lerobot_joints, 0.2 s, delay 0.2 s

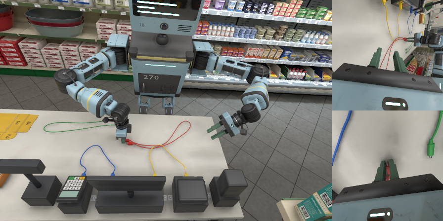R joints 108 42 -99 110 82 -80 158, 456 -185 876, 0 -1 -100, -100 -1 0, 11. L joints 116 70 -100 102 137 -53 -5, 500 262 1004, 15 -78 -61, -34 -62 71, 34. Torso joints 438. Base. Camera 1048 -44 1665, -73 9 -68, 3 100 9
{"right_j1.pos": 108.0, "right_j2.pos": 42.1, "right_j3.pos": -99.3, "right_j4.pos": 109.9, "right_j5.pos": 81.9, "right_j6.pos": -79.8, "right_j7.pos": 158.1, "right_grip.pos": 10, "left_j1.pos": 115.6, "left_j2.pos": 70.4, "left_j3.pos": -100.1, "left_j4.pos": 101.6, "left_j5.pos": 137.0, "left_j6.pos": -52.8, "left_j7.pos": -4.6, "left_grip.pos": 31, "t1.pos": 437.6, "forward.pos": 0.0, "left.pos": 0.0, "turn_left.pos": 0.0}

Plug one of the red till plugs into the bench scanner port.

{"right_j1.pos": 109.7, "right_j2.pos": 41.8, "right_j3.pos": -97.7, "right_j4.pos": 110.5, "right_j5.pos": 83.7, "right_j6.pos": -81.8, "right_j7.pos": 158.4, "right_grip.pos": 0, "left_j1.pos": 115.6, "left_j2.pos": 70.5, "left_j3.pos": -100.1, "left_j4.pos": 101.6, "left_j5.pos": 137.0, "left_j6.pos": -52.8, "left_j7.pos": -4.7, "left_grip.pos": 31, "t1.pos": 437.6, "forward.pos": 0.0, "left.pos": 0.0, "turn_left.pos": 0.0}
